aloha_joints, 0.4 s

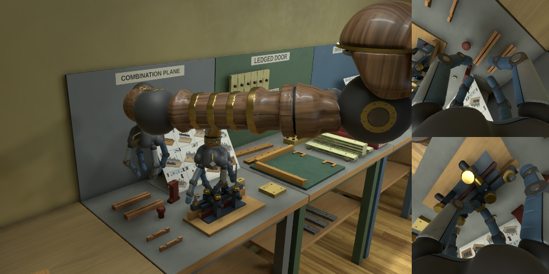R joints 5 70 -86 69 70 -87 55, 727 117 91, 0 -1 -100, 99 15 0, 6, tips 0 -12 178, 115 0 177, 0 14 178, -116 0 177. L joints 36 83 -94 64 85 -83 -65, 851 313 167, 0 0 -100, 6 100 0, 56, tips 0 38 179, 38 0 179, 0 -38 179, -38 0 179. Torso joints 395. Base. Camera -248 854 728, 76 -55 -33, -58 -81 1
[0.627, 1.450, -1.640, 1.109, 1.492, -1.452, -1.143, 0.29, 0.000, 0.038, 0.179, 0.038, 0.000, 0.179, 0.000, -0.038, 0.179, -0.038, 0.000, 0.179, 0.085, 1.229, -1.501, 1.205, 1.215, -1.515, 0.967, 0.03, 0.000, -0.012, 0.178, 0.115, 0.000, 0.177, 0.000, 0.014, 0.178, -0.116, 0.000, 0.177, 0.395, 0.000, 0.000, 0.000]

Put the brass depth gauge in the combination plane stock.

[0.626, 1.450, -1.640, 1.107, 1.492, -1.452, -1.144, 0.29, 0.000, 0.038, 0.179, 0.038, 0.000, 0.179, 0.000, -0.038, 0.179, -0.038, 0.000, 0.179, 0.082, 1.222, -1.503, 1.196, 1.208, -1.506, 0.963, 0.00, 0.000, -0.001, 0.171, 0.116, 0.000, 0.177, 0.000, -0.003, 0.168, -0.116, 0.000, 0.177, 0.395, 0.000, 0.000, 0.000]
